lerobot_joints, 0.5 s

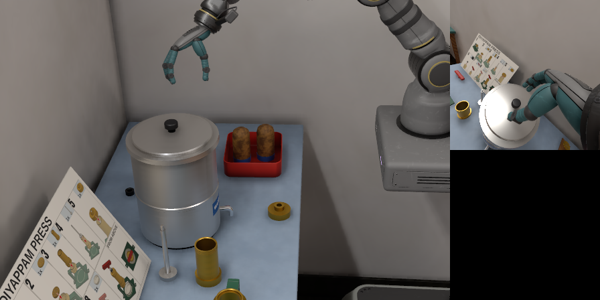R joints -9 31 -5 66 35 51 -17, 615 162 1144, -8 36 -93, 96 28 3, 59, tips 13 3 104, 18 75 105, 3 75 106. Torso joints 582. Base. Camera 348 1476 1780, 13 -84 -53, -99 -12 -5
{"j1.pos": -9.5, "j2.pos": 30.5, "j3.pos": -4.9, "j4.pos": 65.9, "j5.pos": 34.5, "j6.pos": 50.8, "j7.pos": -17.2, "grip.pos": 74, "thumb_x.pos": 12.5, "thumb_y.pos": 3.1, "thumb_z.pos": 104.5, "index_x.pos": 17.6, "index_y.pos": 75.1, "index_z.pos": 105.4, "middle_x.pos": 3.0, "middle_y.pos": 75.1, "middle_z.pos": 105.6, "t1.pos": 582.5, "forward.pos": 0.0, "left.pos": 0.0, "turn_left.pos": 0.0}

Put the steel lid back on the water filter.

{"done": true}
